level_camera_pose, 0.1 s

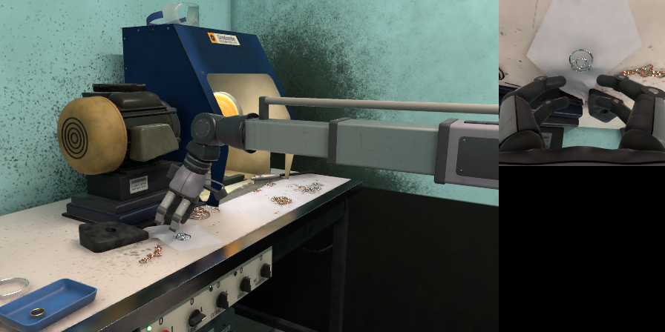R -181 343 975, -41 91 8, -18 0 -98, 40, tips 18 -28 130, 18 28 130, -18 28 131, -18 -28 131. Camera 375, 0 20 98, 100 0 0
R455586494459591508482500402040t500500500i500500500m500500500r500500500

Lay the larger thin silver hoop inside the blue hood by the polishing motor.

R454587494462592507483500401040
